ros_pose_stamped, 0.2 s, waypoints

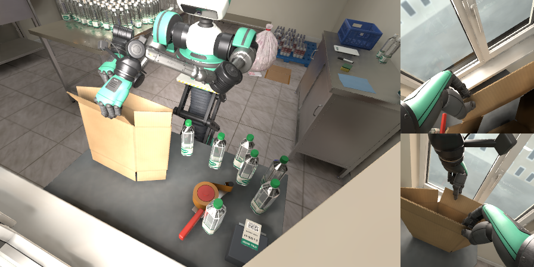R 514 -141 360, 22 25 -94, 97 -4 22, 0, tips 16 41 124, 25 52 125, 5 53 125, -10 42 56, -22 41 51. L 642 -69 372, 3 -18 -98, -100 3 -3, 0, tips 17 -25 124, 21 -40 122, 5 -39 121, -10 -43 56, -22 -42 51. Base. Camera 971 354 792, -66 -22 -72, -40 91 8
right_pose: {position: {x: 0.5137, y: -0.1408, z: 0.3604}, orientation: {x: -0.701, y: -0.692, z: -0.170, w: 0.010}}
right_gripper: {position: 0.0000}
right_thumb: {thumb_x: 0.0156, thumb_y: 0.0406, thumb_z: 0.1238}
right_index: {index_x: 0.0252, index_y: 0.0524, index_z: 0.1255}
right_middle: {middle_x: 0.0049, middle_y: 0.0534, middle_z: 0.1248}
right_ring: {ring_x: -0.0102, ring_y: 0.0422, ring_z: 0.0561}
right_little: {little_x: -0.0216, little_y: 0.0415, little_z: 0.0513}
left_pose: {position: {x: 0.6423, y: -0.0690, z: 0.3718}, orientation: {x: 0.694, y: -0.715, z: 0.073, w: 0.052}}
left_gripper: {position: 0.0000}
left_thumb: {thumb_x: 0.0165, thumb_y: -0.0249, thumb_z: 0.1235}
left_index: {index_x: 0.0210, index_y: -0.0396, index_z: 0.1216}
left_middle: {middle_x: 0.0052, middle_y: -0.0388, middle_z: 0.1213}
left_ring: {ring_x: -0.0104, ring_y: -0.0429, ring_z: 0.0561}
left_little: {little_x: -0.0219, little_y: -0.0418, little_z: 0.0511}
base: {forward: 0.0000, left: 0.0000, turn_left: 0.000}

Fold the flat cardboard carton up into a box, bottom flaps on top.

right_pose: {position: {x: 0.4980, y: -0.1465, z: 0.3718}, orientation: {x: -0.706, y: -0.692, z: -0.149, w: 0.030}}
right_thumb: {thumb_x: 0.0201, thumb_y: 0.0750, thumb_z: 0.1045}
right_index: {index_x: 0.0179, index_y: 0.0323, index_z: 0.1147}
right_middle: {middle_x: 0.0050, middle_y: 0.0371, middle_z: 0.1153}
right_ring: {ring_x: -0.0105, ring_y: 0.0428, ring_z: 0.0558}
right_little: {little_x: -0.0213, little_y: 0.0415, little_z: 0.0513}
left_pose: {position: {x: 0.6484, y: -0.0564, z: 0.3734}, orientation: {x: 0.700, y: -0.707, z: 0.095, w: 0.025}}
left_thumb: {thumb_x: 0.0164, thumb_y: -0.0544, thumb_z: 0.1134}
left_index: {index_x: 0.0155, index_y: -0.0257, index_z: 0.1129}
left_middle: {middle_x: 0.0031, middle_y: -0.0264, middle_z: 0.1111}
left_ring: {ring_x: -0.0107, ring_y: -0.0432, ring_z: 0.0560}
left_little: {little_x: -0.0212, little_y: -0.0410, little_z: 0.0516}
base: {forward: 0.0002, left: 0.0000, turn_left: 0.000}
